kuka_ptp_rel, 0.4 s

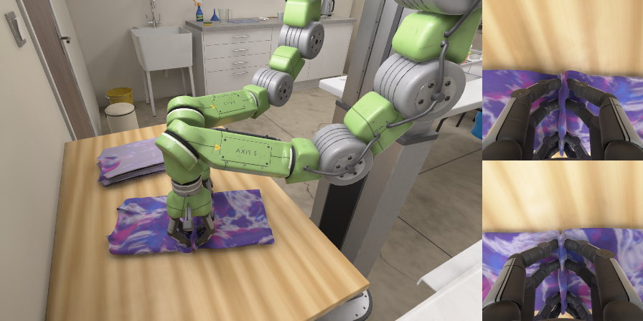R joints -28 -13 50 62 138 121 -2, 434 -14 16, 1 0 -100, -98 21 -1, 4, tips 19 -11 144, 18 9 144, -18 9 143, -18 -10 144. L joints -14 -7 32 78 46 -129 -132, 459 103 16, 0 0 -100, 98 -21 0, 4, tips 19 12 144, 18 -8 143, -18 -9 144, -18 10 144. Torso joints 754. Base. Camera 493 528 518, -27 -78 -57, -95 32 1

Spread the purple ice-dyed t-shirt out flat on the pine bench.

R: PTP_REL {A1 0.01, A2 -0.21, A3 0.29, A4 0.15, A5 -0.20, A6 0.34, A7 -0.21}
R: GRIP(0.0)
R: SET_thumb({thumb_x -0.1, thumb_y 7.7, thumb_z -4.4})
R: SET_index({index_x 0.0, index_y -10.1, index_z -7.4})
R: SET_middle({middle_x 0.0, middle_y -9.1, middle_z -6.9})
R: SET_ring({ring_x 0.0, ring_y 9.2, ring_z -6.6})
L: PTP_REL {A1 -0.10, A2 -0.02, A3 0.33, A4 -0.03, A5 0.29, A6 -0.45, A7 0.40}
L: GRIP(0.0)
L: SET_thumb({thumb_x -0.8, thumb_y -13.2, thumb_z -8.0})
L: SET_index({index_x 0.0, index_y 17.2, index_z -12.8})
L: SET_middle({middle_x 0.0, middle_y 17.7, middle_z -13.4})
L: SET_ring({ring_x 0.0, ring_y -17.4, ring_z -13.3})
